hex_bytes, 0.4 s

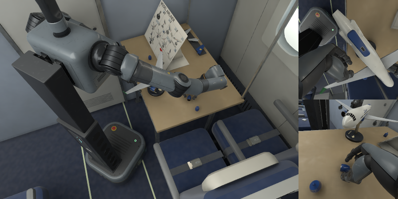R 188 1063 712, -15 92 -35, -88 4 47, 22, tips 17 20 124, 26 73 125, 6 43 74, -13 40 66. L -138 961 785, 81 17 -56, 17 -98 -4, 17, tips 16 -31 123, 25 -64 125, 6 -63 124, -13 -40 67. Base. Camera 1939, -5 84 55, 100 6 0

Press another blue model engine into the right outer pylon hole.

8537F17A66DC2F07DAC3C800800800800800800800800800800800800800800800800800800D34800800800800800800800800800800800800800800800
